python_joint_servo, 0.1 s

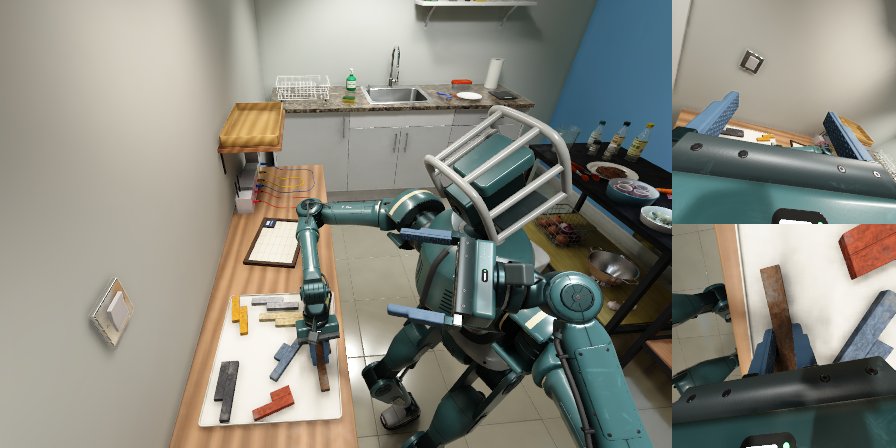R joints 79 42 -93 115 -100 65 -4, 408 -77 30, 7 32 -94, 97 -22 0, 22. L joints 96 58 -29 132 -96 68 67, 353 131 536, 75 -66 -7, -59 -71 39, 110. Torso joints 376. Base. Camera 589 404 880, -34 -72 -60, -91 42 1
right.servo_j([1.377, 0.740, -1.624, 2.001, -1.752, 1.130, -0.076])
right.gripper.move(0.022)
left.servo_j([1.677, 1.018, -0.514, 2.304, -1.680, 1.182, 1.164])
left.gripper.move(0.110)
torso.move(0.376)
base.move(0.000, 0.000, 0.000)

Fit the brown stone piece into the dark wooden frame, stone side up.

right.servo_j([1.423, 0.766, -1.615, 2.031, -1.714, 1.152, -0.049])
right.gripper.move(0.012)
left.servo_j([1.671, 1.022, -0.513, 2.310, -1.682, 1.178, 1.166])
torso.move(0.378)
